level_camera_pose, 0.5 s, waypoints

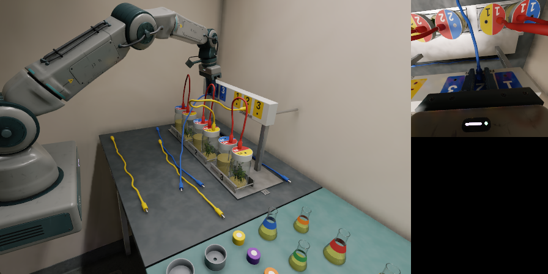R 43 253 988, 17 98 10, -50 0 87, 21. Base. Camera 495, 3 43 90, 100 -6 0
R511563497517598510450500587021 B500500500

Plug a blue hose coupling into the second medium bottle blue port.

R507556494516598507448502585021
